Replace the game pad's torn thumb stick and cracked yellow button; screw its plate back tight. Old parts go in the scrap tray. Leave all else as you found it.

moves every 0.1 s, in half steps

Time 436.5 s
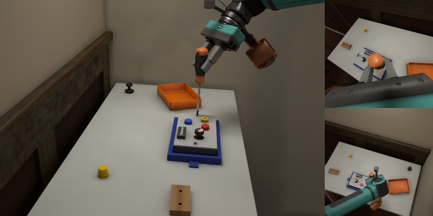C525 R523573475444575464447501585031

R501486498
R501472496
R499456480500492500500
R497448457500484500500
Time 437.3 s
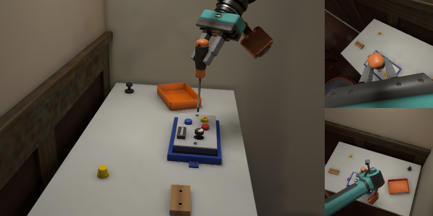C525 R522564458455575452428501570031

R494494390497456501500
R495498393497456501500
R493514403497460501500
R494528419497466501500
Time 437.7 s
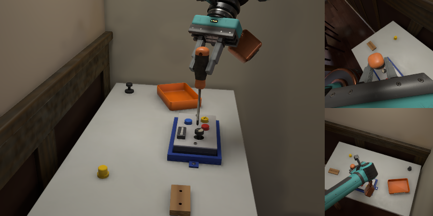C525 R521565440469574441413502549031

R497538447498478499500
R501534474
R503522492500496500500
hold
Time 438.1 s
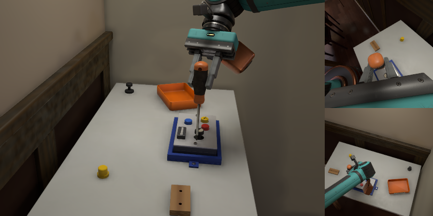C525 R520571435473574438409503542031

hold
hold
R499502497
R497508498
R497512498
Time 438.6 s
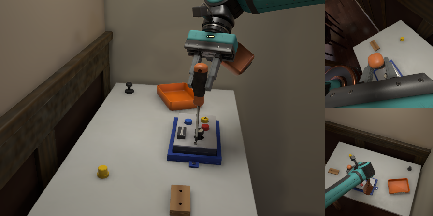C525 R520572435473574438409502542031

R498512499
R501508498
hold
hold
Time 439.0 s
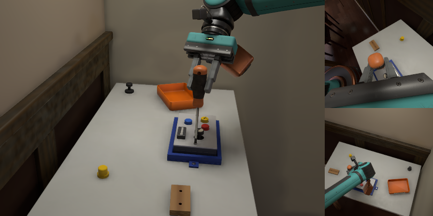C525 R520573435473574438409502542031

R502504497500492500500
R502504497500484500500
R502502497500472500500
R503502495500464500500
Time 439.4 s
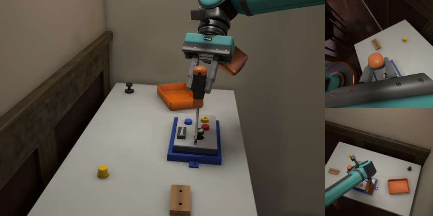C525 R520573435480574436405502532031

R505500496500458500500
R505500496500458500500
R505500496500458500500
R505500496500458500500
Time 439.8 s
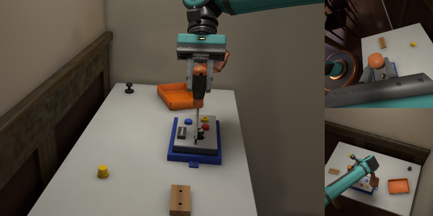C525 R520573435497575433400502507031

R507500497500458500500
R507500497498458499500
R507500497498464499500
R505500496498472499500
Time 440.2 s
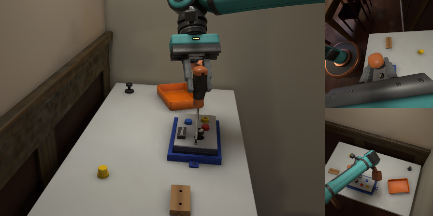C525 R521573435513574435401502483031

R504500498500484500500
R504500498
hold
hold
R502500497499500497500
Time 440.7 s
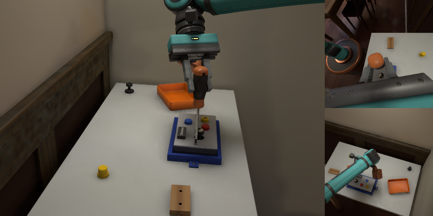C525 R521573435515575435402501478031

hold
hold
R503500499498504499500
R500498500498510499500
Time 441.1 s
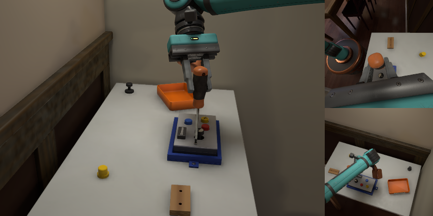C525 R521573435516575435402502478031

R500498500498514499500
R498498499501514498500
hold
R501496498
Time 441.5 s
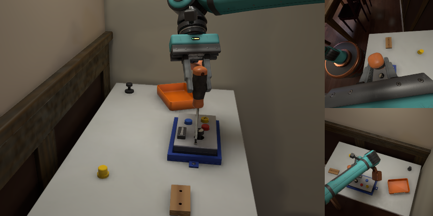C525 R521573435511574434401502486031

R501486498
R499474494504500501500
R492466483517500504500
R484468470532498507500
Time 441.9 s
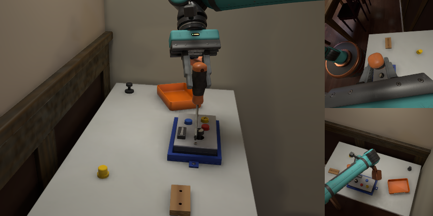C525 R520570434511576436401502486031

R478484461542496509500
R473500458545496511500
R472514459545498511500
R472522462545498511500
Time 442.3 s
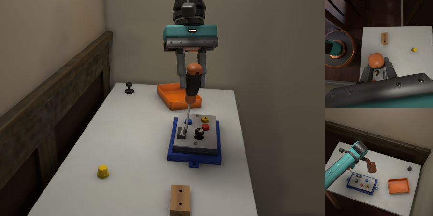C525 R516570428507591458401501484031

R474530463547498510500
R475536466547496510500
R474540468547496510500
R472544469545496511500
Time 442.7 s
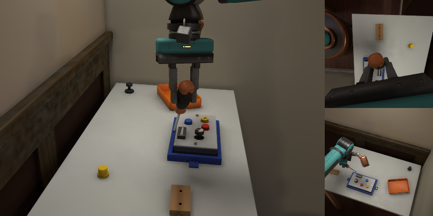C525 R511576422502599486402500482031

R473548472545498511500
R474550475545498511500
R473552479547498510500
R472556481547496510500
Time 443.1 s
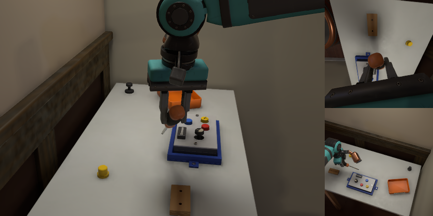C525 R506585417496599514402499481031

R471558485547496510500
R472560488545496511500
R471562493544496510500
R471566497544496510500
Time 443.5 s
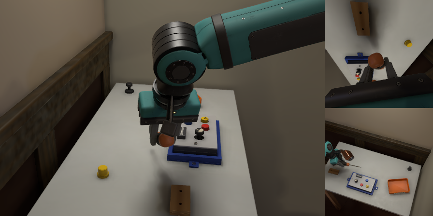C525 R500596415490591541402499478031

R468572500545496509500
R469574503544498510500
R474572507539498510500
R481564507530498508500
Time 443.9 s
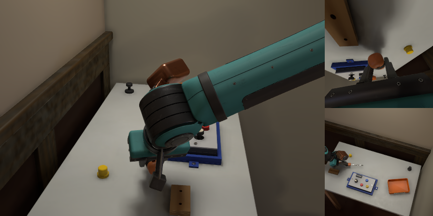C525 R494609415484576563403499477031

R488548507518498505500
R496530502
R502514501
R504504501500500500513
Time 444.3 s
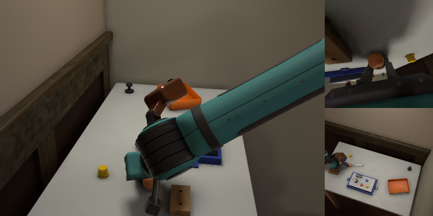C525 R493616415482570569403499476031

hold
R503500502
hold
hold
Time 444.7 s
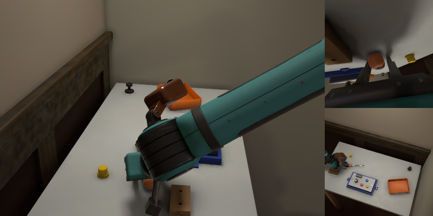C525 R492616415482570569403499475043

hold
R503500502498500499460
R503500502498500499460
R502500501498500499469
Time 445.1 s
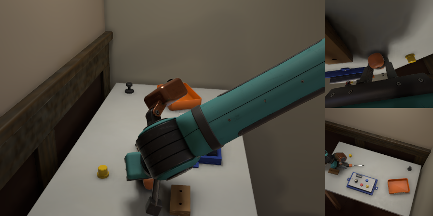C525 R493616415482570569403500475031

hold
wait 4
R502488504498502503500
R501476503495506504500
R497462508489516512500
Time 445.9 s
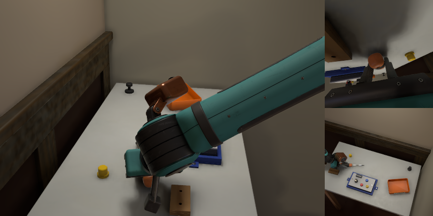C525 R492614416483571568403498478031

R496456509483524518500
R493454514479530524500
R494456516478532526500
R495458518479532527500
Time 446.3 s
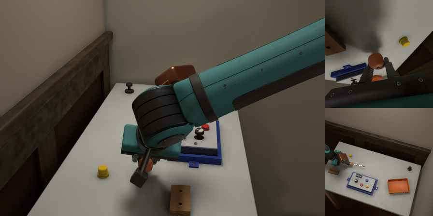C525 R491607418484577562402482497031

R495460521480532525500
R496460524479532524500
R497460527479532524500
R500462529479532524500
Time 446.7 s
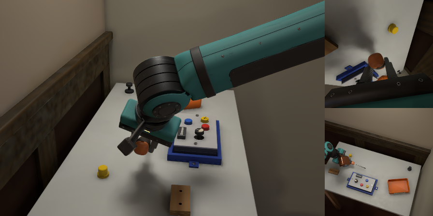C525 R490601422483582555407469519031

R502460530479530524500
R505460532478530526500
R505458535478532526500
R509460537478532526500
